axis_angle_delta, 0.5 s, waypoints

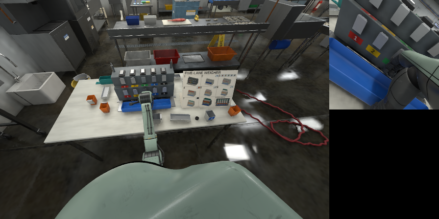R 654 -302 60, 11 -7 -99, 85 -51 12, 90, tips 19 2 149, 27 109 150, 5 113 150, -16 111 145. Base. Head -38 52. Camera 89 -47 747, 48 -38 -79, -62 -79 0

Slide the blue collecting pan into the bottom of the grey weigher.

position: -1.0 0.7 1.4; rotation: -0.51 -0.86 0.00 24.0; gripper: 8.9; thumb: 0.0 0.0 0.0; index: 0.0 0.0 0.0; middle: 0.0 -0.2 0.0; ring: 0.0 0.0 0.0
